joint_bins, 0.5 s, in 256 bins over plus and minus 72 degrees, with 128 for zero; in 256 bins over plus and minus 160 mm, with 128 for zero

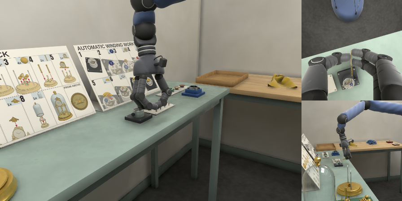R joints 104 22 -117 88 -70 30 73, 780 -74 67, -27 11 -96, 16 99 6, 0, tips 0 -13 159, 15 7 160, -15 10 161. Torso joints 687. Base. Camera 256 433 314, 70 -66 -29, -69 -72 -2

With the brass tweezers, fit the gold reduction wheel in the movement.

133 133 120 129 126 130 106 0 128 129 127 128 128 128 128 128 128 126 128 128 128
